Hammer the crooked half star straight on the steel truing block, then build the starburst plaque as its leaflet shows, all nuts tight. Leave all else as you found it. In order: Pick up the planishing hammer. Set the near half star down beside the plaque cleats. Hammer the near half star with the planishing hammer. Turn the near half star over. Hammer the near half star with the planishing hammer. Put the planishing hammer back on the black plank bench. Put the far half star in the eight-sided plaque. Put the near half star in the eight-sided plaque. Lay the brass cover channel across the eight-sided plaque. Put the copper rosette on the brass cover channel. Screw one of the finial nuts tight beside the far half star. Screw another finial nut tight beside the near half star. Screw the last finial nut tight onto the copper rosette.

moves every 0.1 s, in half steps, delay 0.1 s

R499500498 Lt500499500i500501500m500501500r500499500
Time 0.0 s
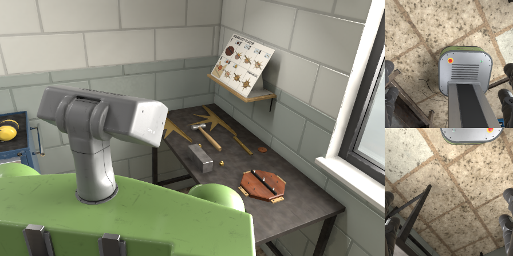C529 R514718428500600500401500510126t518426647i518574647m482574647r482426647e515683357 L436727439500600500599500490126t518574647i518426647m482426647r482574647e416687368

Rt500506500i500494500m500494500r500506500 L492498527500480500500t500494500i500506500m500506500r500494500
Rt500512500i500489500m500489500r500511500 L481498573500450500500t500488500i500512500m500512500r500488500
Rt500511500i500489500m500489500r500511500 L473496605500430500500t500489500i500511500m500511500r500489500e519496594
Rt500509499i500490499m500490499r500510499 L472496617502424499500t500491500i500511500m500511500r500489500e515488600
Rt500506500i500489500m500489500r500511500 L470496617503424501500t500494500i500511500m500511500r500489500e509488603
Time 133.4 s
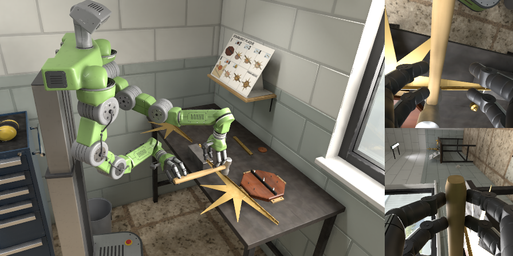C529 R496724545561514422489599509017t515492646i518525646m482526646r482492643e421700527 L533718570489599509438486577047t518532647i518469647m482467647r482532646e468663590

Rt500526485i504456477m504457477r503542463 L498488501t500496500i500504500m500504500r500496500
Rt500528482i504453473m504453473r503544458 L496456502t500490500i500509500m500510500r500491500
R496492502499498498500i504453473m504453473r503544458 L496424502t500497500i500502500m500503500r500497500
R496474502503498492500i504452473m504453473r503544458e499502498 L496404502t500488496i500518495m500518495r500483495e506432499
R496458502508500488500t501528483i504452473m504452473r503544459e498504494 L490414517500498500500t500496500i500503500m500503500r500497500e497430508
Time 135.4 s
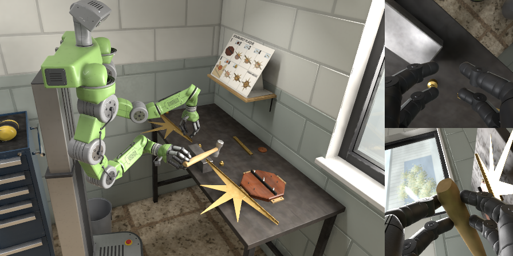C529 R504711560593507464502598522017t512487648i518520644m482533647r482498642e414702513 L503727653498600500409498542024t518520647i518480646m482480647r482520647e434684627

R510498528510468487500i503463482m503444469r502537465 L457534603500484496500
R510498528511466489500i503463482m503444469r502537465 L473520559
R511500526511466489500i503463482m503444469r502537465 L490504517502496499500
R512500523509468490500i503463482m502444469r502537465
R511498521509472490500i503463482m502444469r502536465
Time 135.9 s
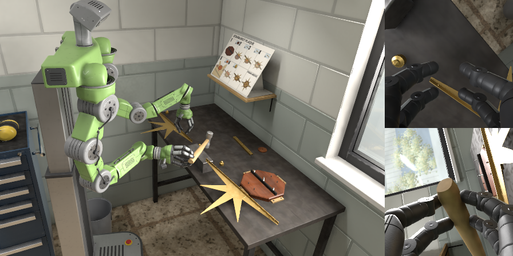C529 R507712568599501490501597522017t513487648i518520644m482533647r482498642e410702506 L496733671500600499406500533024t518520647i518480646m482480647r482520647e430689634

R506498513510484493500i503463482m502444468r502536465 L498498496
R499498503511494495500i503463483m502444469r502536466
Ri502463483m502444469r502536466
R497494499514500496500i502464483m502444469r502536466
R497494499515500496500t505536476i502464482m502444468r502536465
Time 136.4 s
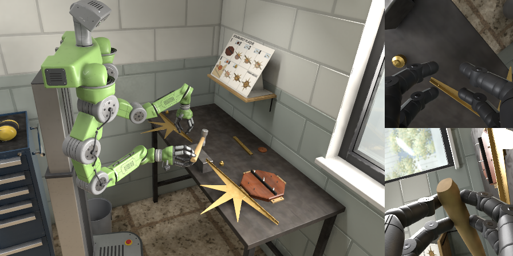C529 R509712571600499503501597522017t513487648i518520645m482533647r482498642e408702504 L496733670500600500405500533024t518520647i518480646m482480647r482520647e430689634

R497494499515500496500i502464483m502444469r502536466
R499494498515502496500i502464483m502444469r501536466
Ri502464483m502444469r501536466
R497496499512500497500t506536476i502464484m502444469r501536466
Ri502464484m502444469r501536466
